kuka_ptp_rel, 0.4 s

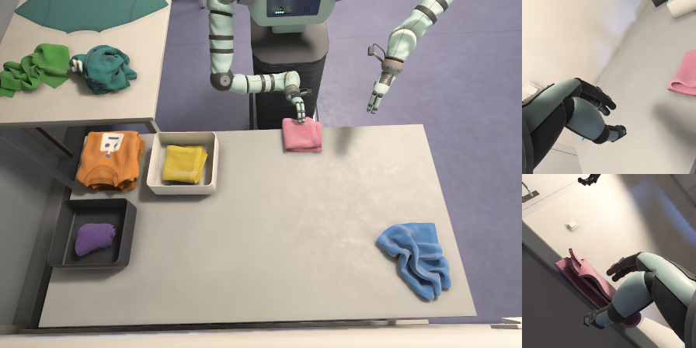R joints 53 19 -98 100 -13 -129 150, 432 22 762, 87 7 -48, 48 4 88, 66, tips 13 0 104, 18 79 105, 3 79 105. L joints 144 86 -147 129 43 -25 89, 506 233 942, 19 -8 -98, -89 41 -21, 28, tips 12 -19 104, 18 -60 105, 3 -60 105. Torso joints 175. Base. Camera 1135 -121 1797, -42 -1 -91, 3 100 -3

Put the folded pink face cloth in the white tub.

R: PTP_REL {A1 0.61, A2 -0.82, A3 -0.25, A4 -5.28, A5 -3.29, A6 1.05, A7 2.79}
R: GRIP(62.2)
R: SET_thumb({thumb_x 0.0, thumb_y 2.3, thumb_z 0.0})
R: SET_index({index_x 0.1, index_y -2.4, index_z 0.0})
R: SET_middle({middle_x 0.0, middle_y -1.9, middle_z 0.0})
L: GRIP(27.8)
